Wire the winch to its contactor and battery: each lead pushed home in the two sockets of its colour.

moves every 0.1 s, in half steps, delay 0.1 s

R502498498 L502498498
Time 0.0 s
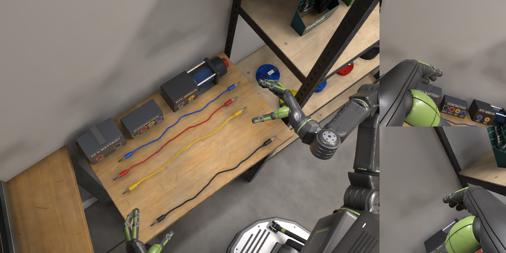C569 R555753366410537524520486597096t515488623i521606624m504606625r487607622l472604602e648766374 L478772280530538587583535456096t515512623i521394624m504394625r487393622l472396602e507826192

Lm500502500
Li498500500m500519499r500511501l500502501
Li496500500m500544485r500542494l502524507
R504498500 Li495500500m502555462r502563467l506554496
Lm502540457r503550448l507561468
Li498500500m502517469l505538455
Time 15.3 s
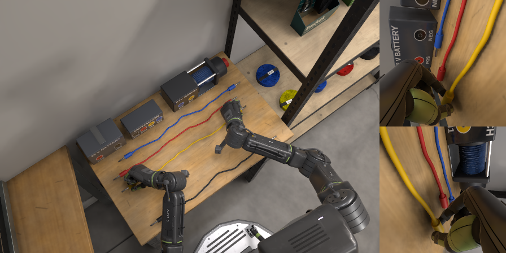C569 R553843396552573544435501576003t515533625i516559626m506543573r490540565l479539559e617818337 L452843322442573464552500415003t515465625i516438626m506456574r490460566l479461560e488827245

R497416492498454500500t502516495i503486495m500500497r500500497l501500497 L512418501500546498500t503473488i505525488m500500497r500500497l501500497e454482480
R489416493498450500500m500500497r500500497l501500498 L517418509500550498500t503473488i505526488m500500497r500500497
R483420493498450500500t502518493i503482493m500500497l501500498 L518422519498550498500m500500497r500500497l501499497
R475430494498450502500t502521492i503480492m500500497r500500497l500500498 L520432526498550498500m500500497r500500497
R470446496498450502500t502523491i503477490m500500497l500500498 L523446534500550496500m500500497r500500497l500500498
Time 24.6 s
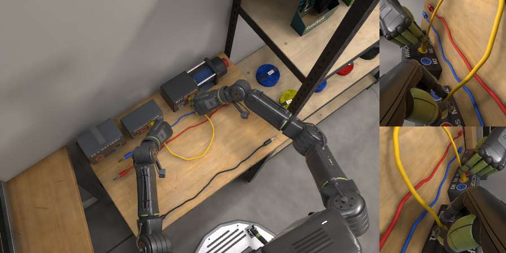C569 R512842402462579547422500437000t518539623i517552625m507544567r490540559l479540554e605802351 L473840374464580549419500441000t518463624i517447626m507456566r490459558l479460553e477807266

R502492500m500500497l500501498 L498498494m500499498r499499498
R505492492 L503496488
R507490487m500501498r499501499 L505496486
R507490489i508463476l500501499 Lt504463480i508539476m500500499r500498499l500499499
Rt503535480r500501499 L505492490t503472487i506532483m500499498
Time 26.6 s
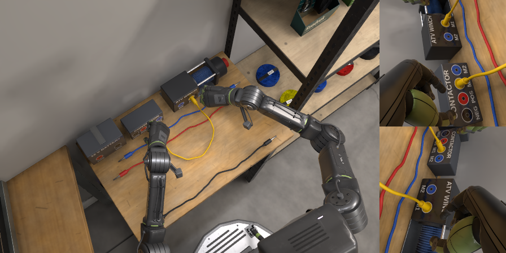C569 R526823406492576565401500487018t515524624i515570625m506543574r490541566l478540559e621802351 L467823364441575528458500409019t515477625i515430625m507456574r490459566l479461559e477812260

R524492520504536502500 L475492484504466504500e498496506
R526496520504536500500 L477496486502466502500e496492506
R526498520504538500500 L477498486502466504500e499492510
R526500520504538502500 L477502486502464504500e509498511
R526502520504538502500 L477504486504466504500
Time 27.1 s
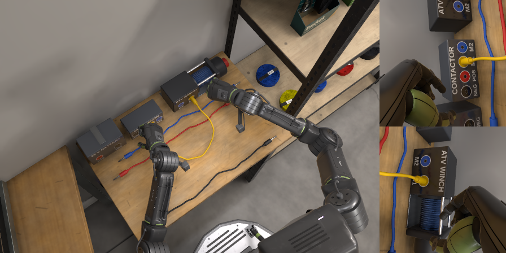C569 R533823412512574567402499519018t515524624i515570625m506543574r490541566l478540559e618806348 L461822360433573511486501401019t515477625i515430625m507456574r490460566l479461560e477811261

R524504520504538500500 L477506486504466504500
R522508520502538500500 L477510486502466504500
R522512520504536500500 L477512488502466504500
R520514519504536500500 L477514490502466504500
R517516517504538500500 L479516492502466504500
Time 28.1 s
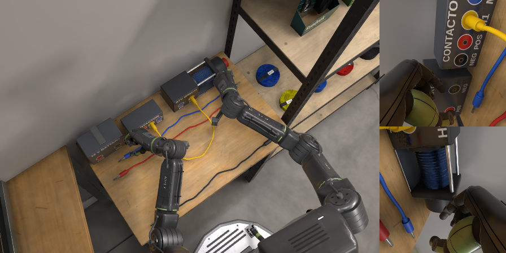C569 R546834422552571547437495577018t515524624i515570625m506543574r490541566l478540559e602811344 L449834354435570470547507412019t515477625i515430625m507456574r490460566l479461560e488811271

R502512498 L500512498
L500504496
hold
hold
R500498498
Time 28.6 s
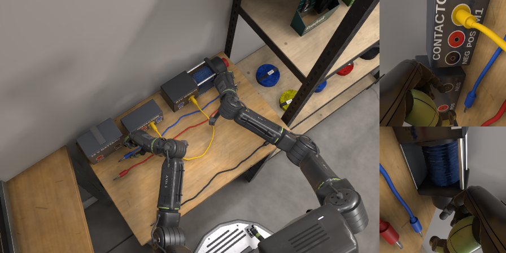C569 R546836422553571547437495578018t515524624i515570625m506543574r490541566l478540559e602812343 L449836354434569470548507412019t515477625i515430625m507456574r490460566l479461560e488812270

hold
hold
R500498498 L500498498
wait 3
R502508500500502498500t500504499i500496499 L496508496500498498500t500495499i500503499
R504520504t501517496i502483496m500500498r500500498l501500499 L494520494500496498500t501483496i502515497m500500498r500500498l500499498
R504532504498504498500t501507499i501493499m500501500r500499500l501500500 L491534493498494496500t501493498i501506499m499500500r500500499l500499500
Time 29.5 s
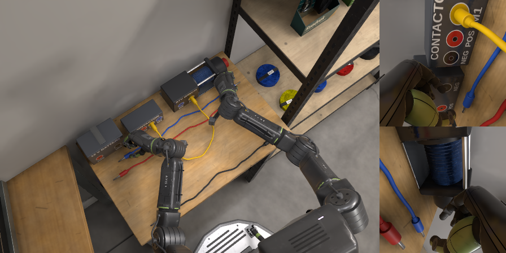C569 R547839423554570547438496578010t515529623i516564624m506543574r490541566l478540559e602812343 L448838353436570469549507413011t515471623i516435624m507456573r490460565l479461559e489812271

R504542502496504498500t502518495i503483495m500500498r500500498l501500498 L491544493498494496500t501483495i502516495m500500498r500500498l500499498
R502538502498502498500t500491502i499509502m500500501r500500501l500500501 L494540494t499509502i498493502m500500502r500500501l500500501
R504528500t499490503e496500500 L498530496t499510503
R502516498t499486503 L502516496r500500502
R502508498 L502508496i500496501
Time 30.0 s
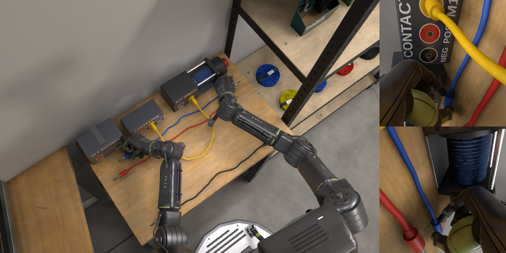C569 R547848424555570545439498579014t515527624i516567625m506543574r490540566l479539559e600813342 L447848353437571467551505414014t515473624i515433625m507456575r490460566l479461559e490813271

Rt500498500
L500502496
Lt501502500
Lt502502500
Rt501503501i499497501 Lt502495501i500506500
Rt501504501 Lt502496501
Rt501504500i500495500 Lt501495500i500506500
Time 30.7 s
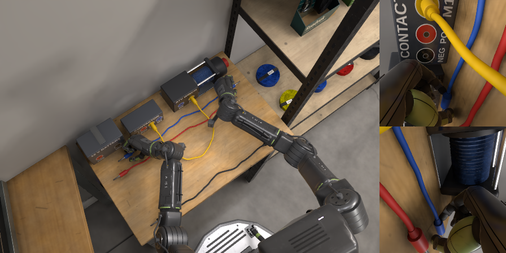C569 R547848424555570544439498579013t514527624i515567626m506543574r490540566l479539560e600813342 L447848353438571467551505414012t513472625i515435626m507456575r490460566l479461559e490813271

Rt501506500i501493500 Lt502493500i501506500
Rt502506500i501493500 Lt502493500i501506500
Rt501505500i501493500 Lt502494500i501507500
R502498498t501506499i501491499 L498498496t503489496i502511496m500500499r500500499l500500499
R502484496t501507498i501490497 L498484496t504479492i504521491m500500497r500500497l500500497
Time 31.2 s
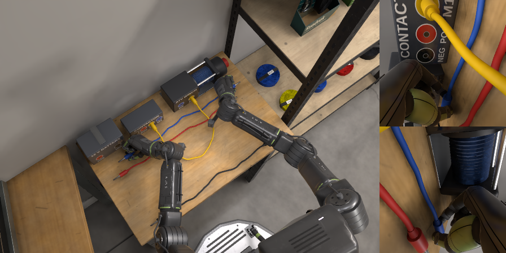C569 R547848424555570545439498579004t514533625i515561627m506543574r490540566l479539560e600813342 L447848353437571467551505414005t513468626i516441627m506456575r490460566l479461559e490813271

R504462494t502518494i503481493m500500497r500500497l500500498 L502464494t505470487i506528485l501500497
R509430485t503522492i504479491 L511430483t503478492i502520491m500500497r500500497
R520408468t502515495i502487495m500500497r500500497l501500497 L521408466t503487496i500512495m500500497r500500497l501499498e479500486
R541418441500494500500t502516494i503486494m500500497r500500497 L541420439500504498500t504485495i502513495m500500497l500500498
R560440417498486500500t502518494i502482493m500500497r500500497l501501498 L558442417500512498500t504483494i501517493m500500497r500500497l500500498
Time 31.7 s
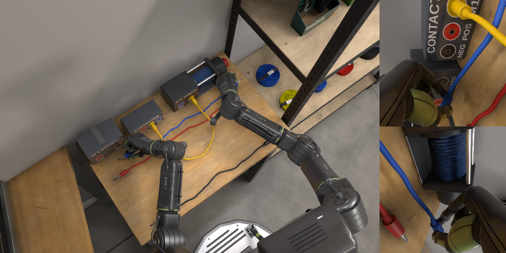C569 R550833419555571545439497579002t515534624i516559626m506544571r490540563l479540557e609812343 L451833348437571467551505414003t513467625i517442626m507456570r490460562l479460555e486815266

R567454410498472500500t502520492i504479491m500500497r500500497l500500498e615504485 L563456407498528498500t503480493i502520492m500500497r500500497l500500498
R563458413498456498500t502522492i505476490m500500497r500500497l500500498 L563458409496544498500t502478491i504523490m500500497l500499498
R550462416498448498500t502525490i504473488m500500497l500500498 L562462421496550498500t502475490i505525489m500500497r500499497l500499498
R532462419496446498500t504527489i503471486m500500497r500501497l500501498 L559464437496552498500t502472488i505527487m500500497l500499498e469506432
R507464431496446498500i506471486m500500497l500501498 L553466464496552498500
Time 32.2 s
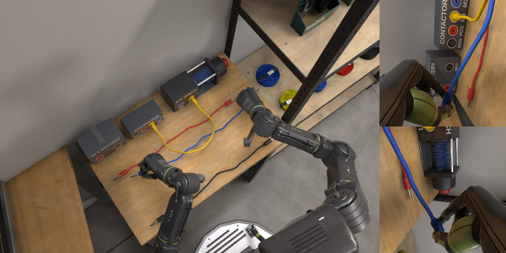C569 R566821395533572562412499548001t514535624i516559626m507544565r490541558l479540553e641808338 L469821325431572493513503401003t515466624i516442625m507456565r490459557l478459552e480822244

R481466441496444498500m500501498l500501498 L547468490496552498500m500499498r499499499l500499499
R460474449496444498500t504527488m500501498r499501499 L545474512496552498500t504473489
R442480454496446500500 L547480530498554498500
R420488458496446500500 L546488549498552496500i504528486r500498499
R405492463498446500500r500502499 L543496563498552496500
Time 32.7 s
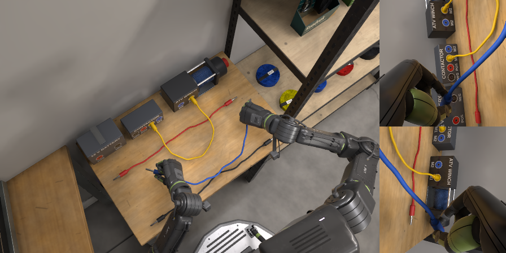C569 R555815383503573568400501504002t514535624i516559626m507545563r490542557l478541551e647800341 L481815330434572522469500405002t511466624i517442626m507455563r490458556l478458551e474819243

R394498476498446502500 L536500579498554496500
R389506491496444502500 L525508588498554496500t508473489i504527487
R390524509496446500500 L511524593498552498500
R397544520496448500500 L499544592500550498500
R408566525498458502500 L491568585500540496500
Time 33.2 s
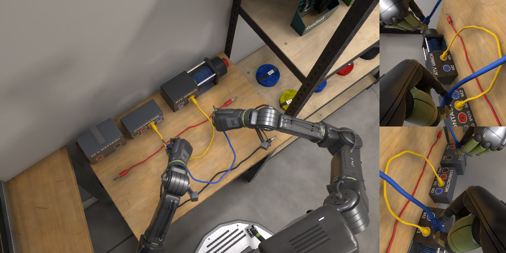C569 R522820381468575557413501450002t514535624i516559626m507545563r490543556l478541551e628801350 L489820357456575549425499434003t512466624i517442625m507455563r490457556l478458551e470811253

R422580526500472502500 L486582573500526496500
R442578523500486502500 L488578555502514498500
R461564519 L491562539
R479542512500500500500 L494542523
R490520505 L495520510
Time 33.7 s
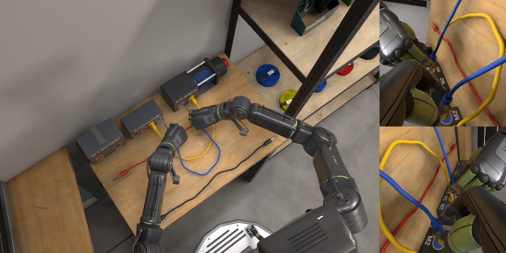C569 R508838387460575552421500439002t514535624i516559626m507545563r490543556l478541551e613805349 L486838371464576554417500444003t512466624i517442625m507455563r490457556l478458551e474810260

R496506500t504524490i505474488l500501500 L498506502t508476490i503524489
Rt503515495i503482493l500501499 Lt508484495i502516494m500500499
Rt502512496i502486495 Lt507488496i500513495
hold
Lt504487496i501513496
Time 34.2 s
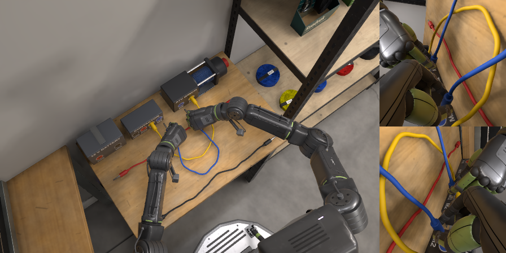C569 R507840387460575552421500439003t514534624i516559626m507545563r490544556l478542550e612806349 L486840372464575555417500444004t516467624i516442625m507455562r490457556l478458551e475810260

Lt502486496i502512496
R500496498
R498496502 L496498500
R492496507496502498500 L494498504500500502500
R487496511489506493500 L491498511502500502500t501486496m500500501
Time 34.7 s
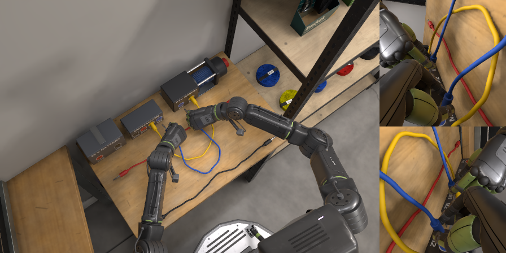C569 R506840388461576551421500439003t514534624i516559626m507545563r490544556l478542550e611805349 L485840373463575555417500444004t516468625i516442625m507455562r490457556l478458551e475810261

R485494515487506489500 L487498515504500502500
R483494517491504493500 L485496517
R485496517 L487496515
R491498513 L491496511
R496496506 L494496506
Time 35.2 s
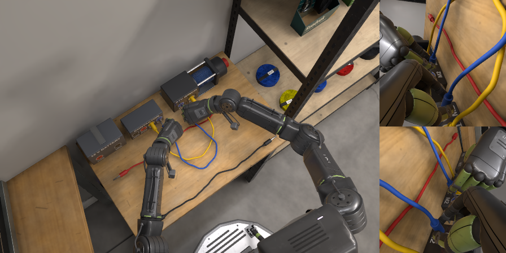C569 R503840393466581547419500442003t514534624i516559626m507545563r490544556l478542550e603802351 L482840377463574556417500445004t515468625i516442625m507455563r490457556l478458551e475807264

R498496500
Lt501486496
hold
hold
R496496502t503518494i503481493l500500501 L498498502t503481493i503517493
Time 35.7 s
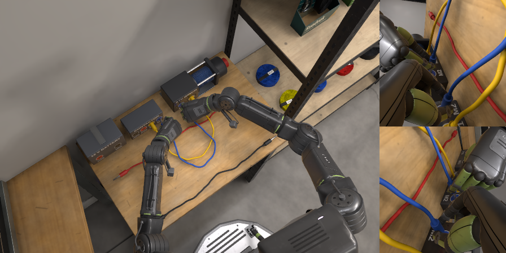C569 R502840394466581547419500442003t514534624i516559626m507545563r490544556l478542550e603802351 L481840378463574556417500444004t514468625i516442625m507455563r490457556l478458551e475807265

R494496506t504519493i504480492 L494498506t503480493i503518493
R493496509 L492496507t503479493
R493496509t503520493 L492496507
R492496507t502521492i501478490 L493496509t503476490i504522490
R493498509t502525490i501474488 L493496509t503472488i505526487
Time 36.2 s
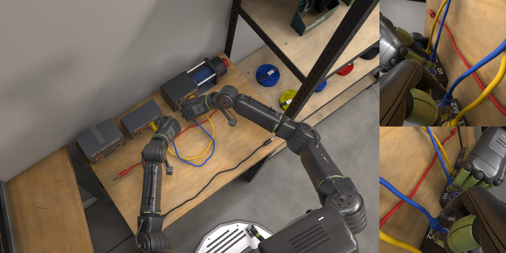C569 R501839396466581547419500442002t516534624i520558626m507545563r490544556l478542551e600801351 L480840380463574556417500444004t514467624i516442625m507455563r490457556l478458551e476806267

Rt503529488i501470485 Lt504468486i506529485
R496498502t503533485i501467482 L496496502t504465484i505533482
Rt505536482i505464479 Lt505462480i507535479
Rt506540479i507462477 Lt506460479i508537478
L500498498500500500500t505460479
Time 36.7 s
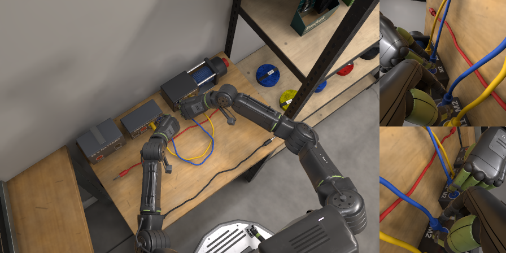C569 R500839396466582547419500442002t515534624i517558626m507545563r490544556l478542551e599801351 L480840381463574556417500444003t514466624i516443625m507455563r490457556l478458551e476805268

Rt506539479 Li508537477
hold
hold
L500498498
hold
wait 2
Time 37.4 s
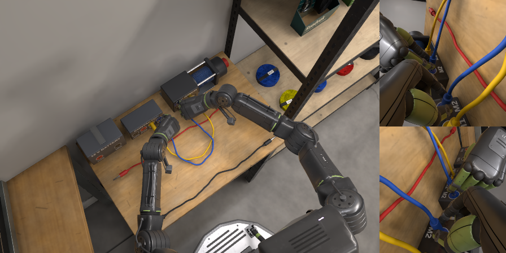C569 R500839396466582547419500442001t516535624i516558626m507545562r490544556l478542551e599801351 L480840380463574556417500444003t513466624i516443625m507455563r490457556l478458551e476805267

hold
R498498502
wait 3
Rt503523491i504477490 Lt503477491i504522490
R500496500t500502499i500498499 L498496500500500502500t500498499i500502499
R504498494502502502500t500498500i500502500 L502496496t500502500i500498500
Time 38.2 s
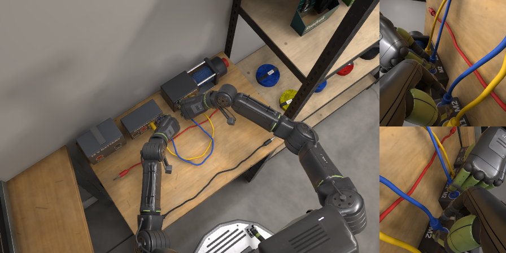C569 R500839396466582547419500442002t515534624i516558626m507545562r490544556l478542551e599801351 L480840380463574556417500444003t514467624i516442625m507455563r490457556l478458551e476805267

R509500487504502504500t500497500i500504500 L507498489t499504500i499496500
R522502474504500504500t500493500i500508500m500500502r500499502l500499501 L516498477t500507500i499493500m500500502r500501502l500501501
R529502466506500504500t500493500i499508499m500499505r500498503l500499502 L521498466t501506500i499493500m500502504r500502504l500502504
R520500474t500496500i499504500m500499504r500498507l501498505 L516498475t502503500m500501507r500503505l501503504
R507498487m500499507r500499504l501499503 Lt501500500i500499500m500500504r500501506l501501505
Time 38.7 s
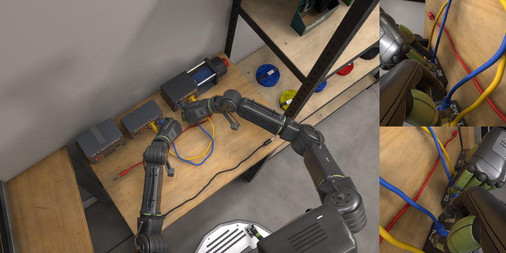C569 R505840391464578551418500442015t515526624i515568625m507544566r490542559l478541554e608804350 L483840376462574556417499444015t514474624i515433625m507457567r490459559l478460554e475808263

Ri500499500m500500504l501499505 Lm500500503
Rm500501504r500500502l501499504 Lm499500502r500499503l500500503
Rm500500502 Lr500500502
Rm499500502r500500502 Lm500500502r500500502l500500502
Rm499500502r500500502 Lm500500502
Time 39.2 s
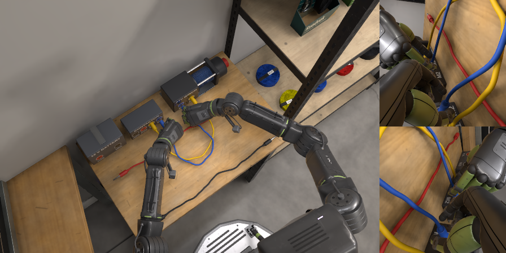C569 R505840391464579550418500442014t515526624i515567625m507544572r490541563l479539559e608804350 L483840376462574556417499444014t515474624i515433625m506457571r490459564l478461558e475808263

Rm500500502 L502498496m500500502r500501501
Rm500500502r500499501 Lm500500502
Rr500499501 L502498498m500500502
R500496496
hold
R500498498t500504500i500495500 Lt500495500i500505500
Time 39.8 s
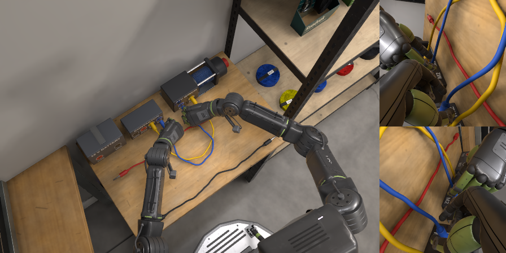C569 R505840391464579550418500442014t515526624i515567625m506543574r490540566l479539559e608804350 L483840376462574556417499444014t515474624i515433625m506457574r490460566l478461559e475808263

R498500500 L498498498
R498500500t500504500i500495500 L496500498i500505500
R498500498t500504500i501495500 Lt500496500i500506500
Ri501495500
Rt500503500i501495500 Lt500496500i501506500
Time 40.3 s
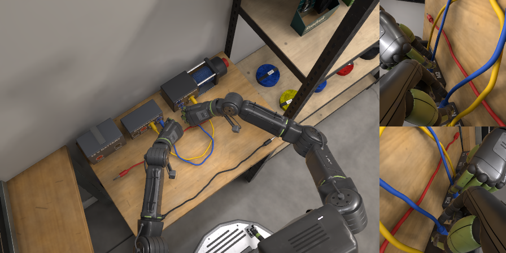C569 R504841391464579550418500442004t515532624i516559626m506543574r490540566l479539559e607804350 L482840376462574556417499444003t515467624i516442626m506457574r490460566l478461559e475808263

R498498500t500504500i500495500 L498498500t500496500i501506500
R496498504i500495500 L494498504t500496500i501506500
R493496509t500504500i500497500 L493498509t500499500i500503499
R491496511t499500500i500497499 L491498511t501486495i503517493m500500499r500500499l501500499
R489498517t501516494i503484493m500500498r500500499l500500499 L487496515t502471486i506530483m500500497r500500497l501500497
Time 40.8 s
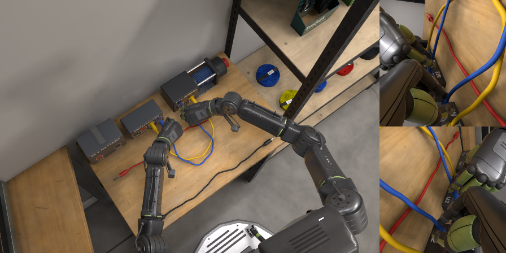C569 R503841392464579550418500442000t516535625i516555626m506543574r490540566l479539559e605804350 L482841377463574555417499445000t517465625i517446626m506457574r490460566l478461559e475807264

R488498521t502530486i506471484m500500497r500500497l500500497 L483496517t504460478i508540474
R486498523502500502500t504540478i508462475m500500497 L481498520m500500497r500500497l501500497
R486498523m500500497r500500497l501501497 L482498522i508538475m500500497r500500497l501500498
R488496521m500500497r500500497l501501498 L483496517m500500497l500500498
R489496519m500500497l501501498 L485490515m500500497r500500497l500500498
